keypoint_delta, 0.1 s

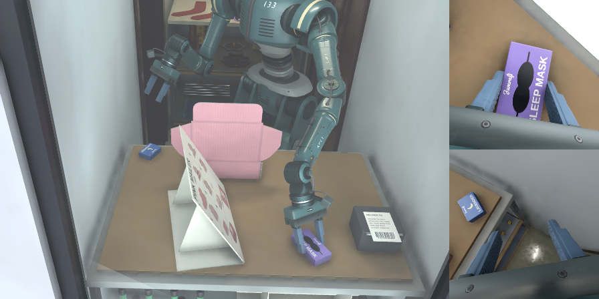R -233 816 1522, -44 82 -38, -66 0 76, 67. L 280 935 898, 24 87 -43, -88 0 -48, 57. Base. Camera 1769, 2 57 82, 100 -4 0

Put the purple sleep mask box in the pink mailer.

L501487500504500502496500497 B500500500
